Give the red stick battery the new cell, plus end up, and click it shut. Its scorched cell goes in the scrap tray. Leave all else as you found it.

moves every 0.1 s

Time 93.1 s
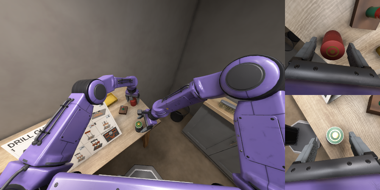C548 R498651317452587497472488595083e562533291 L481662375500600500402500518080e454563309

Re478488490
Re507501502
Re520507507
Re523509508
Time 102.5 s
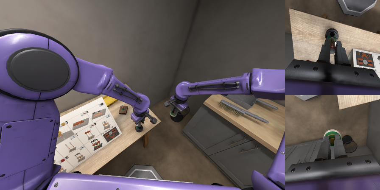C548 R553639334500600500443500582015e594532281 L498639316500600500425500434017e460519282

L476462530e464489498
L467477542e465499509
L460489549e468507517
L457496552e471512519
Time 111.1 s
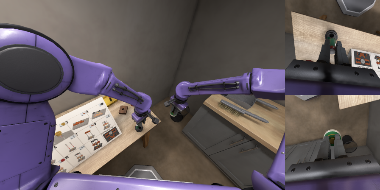C548 R553638334500600500443500582015e594532282 L500640314500600500425500434017e460519281

L497530503
L498518502
hold
hold
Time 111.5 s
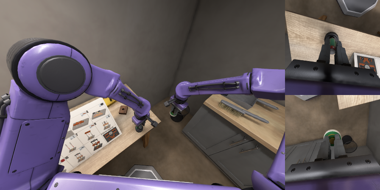C548 R553639333500600500443500582015e594532281 L499648314500600500425500434017e464523284

hold
hold
hold
hold
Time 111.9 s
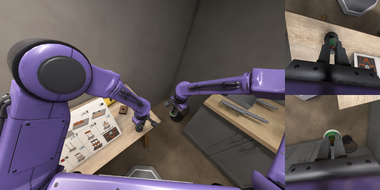C548 R553639334500600500443500582015e594532281 L499648314500600500425500434017e464523284

L498503502
L497507503
L497510503
L498511502
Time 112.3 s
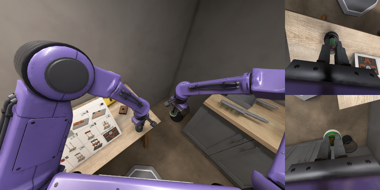C548 R553638334500600500443500582015e594532281 L498650315500600500425500434017e464524286

L500512501
L500511500
L500508500
hold
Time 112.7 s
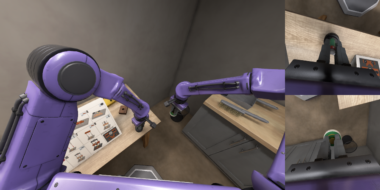C548 R553638334500600500443500582015e594532281 L498654316500600500425500434017e466526287

hold
hold
L500504499
L500508499
L500512500
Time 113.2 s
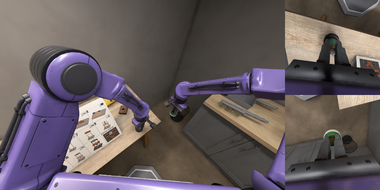C548 R553638334500600500443500582015e594532281 L498655315500600500425500434017e467527288

L500512500500500500513e501509508
L500509500
hold
hold
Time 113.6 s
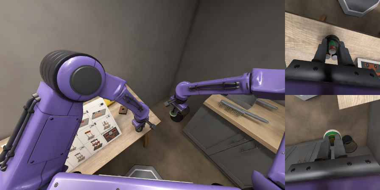C548 R553639334500600500443500582015e594532281 L498658315500600500425500434030e467530290

L500497500
L500485500
L500471502
L497461512
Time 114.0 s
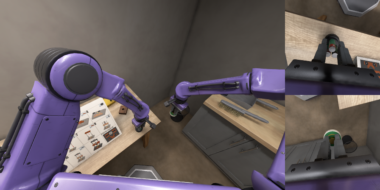C548 R553639334500600500443500582015e594532281 L498654316500600500425500434030e465527288

L492459524500500500540
L487471541500500500540
R497500500 L483485555500500500540e474511520
R486501498 L481497564500500500519
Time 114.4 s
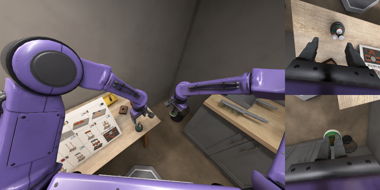C548 R553638334500600500443500582015e594532282 L495644327500600500425500434075e457524289

R472502495 L481501568
R456502490e472495510 L480502568
R446502486e465496512 L480502567
R440502484e461497512 L479502567
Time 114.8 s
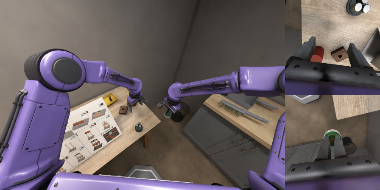C548 R541639331500600500443500582015e586530284 L488644349500600500425500434085e451534298

R439503485e458498512 L481502566
R439503485e457500511 L482501562
R439503486e456502509 L486501553
R439503485e456503507 L490501535
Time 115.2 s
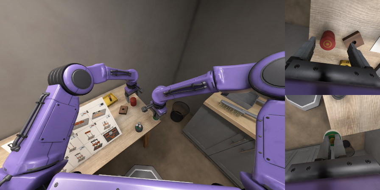C548 R521640326500600500443500582015e571530288 L482644370500600499425500434085e449548306

R439503484e456505506 L496500517
R442504484e457507504
R447506486e460509503
R462511490e469511504
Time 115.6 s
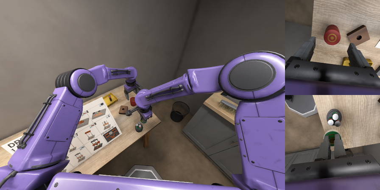C548 R503641321500600500443500582015e556532290 L481644375500600500425500434085e449552307

R477516495e479511505
R491514498e489509504
R497508500e495505502
Re499501500
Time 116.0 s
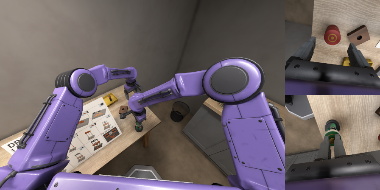C548 R495646319500600500443500582015e551535291 L481644375500600500425500434085e449551307

hold
R500500499
hold
R500502500 L500505500499500500485
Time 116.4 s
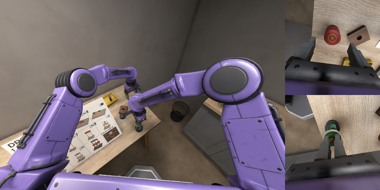C548 R495646319500600500443500582015e551535291 L481644375500600500425500434085e449551307

R500506499 L500513500
R500510499 L501521500
R499512499 L500525501
R499512500 L500527500
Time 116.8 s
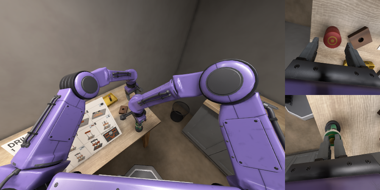C548 R495649319500600500443500582015e549536291 L481650375500600499425500434070e450555308

R500511500 L500527500
R500509500 L501526500
L501526500
R500502500 L500521500
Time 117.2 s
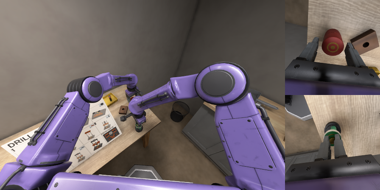C548 R495652319500600500443500582015e548538292 L481659375500600499425500434070e451562309

hold
hold
hold
L500500500501500500460
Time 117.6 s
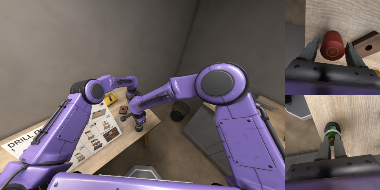C548 R495652319500600500443500582015e548538292 L481662375500600499425500434070e451564310

L500500500501500500460
L500500500500500500460
L500500500500500500490
L500500500500500500490
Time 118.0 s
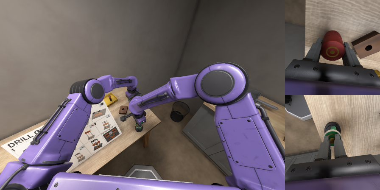C548 R495652319500600500443500582015e548538292 L481662375500600500425500434053e451564310

L500500500500500500490
hold
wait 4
R500501500500500500520
hold
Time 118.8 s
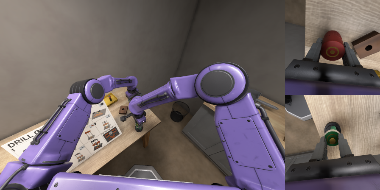C548 R495652319500600500443500582035e548538292 L481662375500600500425500434053e451564310

hold
R500500500
R500493500 L500491500
R500481500e508491496 L500477500
R509472502e518484494 L500458500
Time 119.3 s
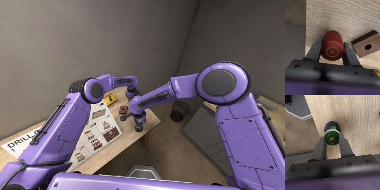C548 R495650319500600500443500582035e549537291 L481660375500600500425500434053e451562309

R525470505e529482494 L500443499
R543476509500500500540e539483494 L502437492
R555485513500500500540e545487495 L506441479
R561492515500500500540e547492495 L510456462e491448478
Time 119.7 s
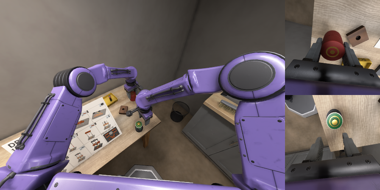C548 R506642322499600500443500582067e560531290 L482641373500600501425501434053e449547306

R563495516500500499518e547495494 L513474447e494450475
R563496515e546497492 L515489436e497455473
R563496514e545499490 L516497430e503460472
R563496515e545501488 L517500429e506464471
